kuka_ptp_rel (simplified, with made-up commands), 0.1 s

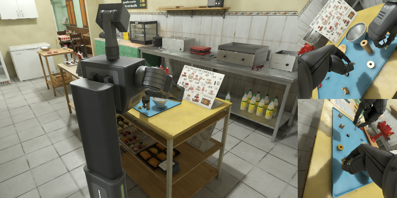R joints 57 4 -90 76 30 -53 51, 503 131 63, 0 0 -100, 81 59 0, 2, tips 13 29 104, 14 50 105, 6 37 53, -8 34 48, -18 35 44. L joints 62 55 -80 88 80 -40 -9, 570 243 131, 0 0 -100, -78 63 0, 3, tips 15 -28 105, 15 -49 105, 5 -38 52, -9 -36 47, -18 -35 43. Torso joints 895. Base. Camera -648 -621 765, 77 48 -42, 51 -86 -3

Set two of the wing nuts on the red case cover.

R: PTP_REL {A1 0.05, A2 -0.05, A3 0.08, A4 -0.04, A5 0.08, A6 -0.06, A7 -0.09}
R: GRIP(0.0)
R: SET_ring({ring_x 0.0, ring_y 0.9, ring_z -1.2})
L: GRIP(0.0)
